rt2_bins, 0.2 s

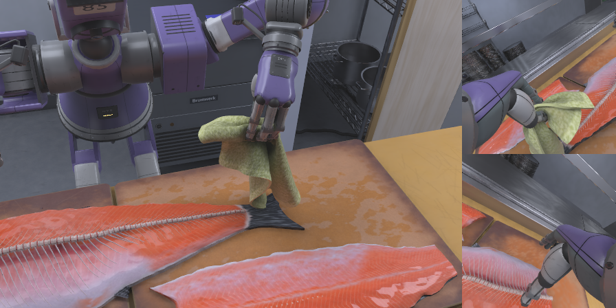R 524 -186 234, 0 0 -100, 98 -18 0, 96, tips 15 -12 123, 21 106 124, 4 106 125, -13 107 122. L 498 238 238, 8 -21 -97, -95 28 -13, 3, tips 16 -33 124, 22 -52 126, 4 -50 127, -13 -47 122. Camera 1068 3 725, -71 24 -66, 29 96 4

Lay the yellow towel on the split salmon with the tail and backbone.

0 128 113 128 129 128 122 0 128 128 128 128 128 128 128 128 128 128 128 128 134 91 130 117 125 130 255 128 128 128 128 128 128 128 128 128 128 128 128
